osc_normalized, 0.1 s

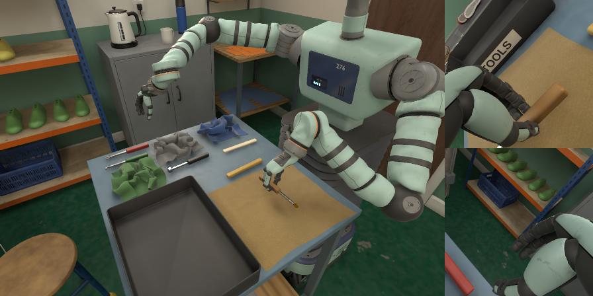R 652 -340 133, 23 6 -97, 26 -97 0, 38, tips 13 14 105, 18 64 105, 3 64 105. L 435 118 49, 1 -1 -100, -100 -3 -1, 11, tips 13 -26 105, 17 -49 105, 3 -49 105. Base. Camera 829 481 576, -42 -68 -60, -85 53 -1

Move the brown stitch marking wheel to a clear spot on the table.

[0.000, 0.002, 0.001, 0.000, 0.000, 0.000, 0.06, 0.000, 0.000, 0.000, 0.000, 0.000, 0.000, 0.000, 0.000, 0.000, 0.000, 0.012, -0.026, 0.000, 0.000, 0.000, 1.00, 0.000, 0.000, 0.000, 0.000, 0.000, 0.000, 0.000, 0.000, 0.000, 0.000, 0.000, 0.000]
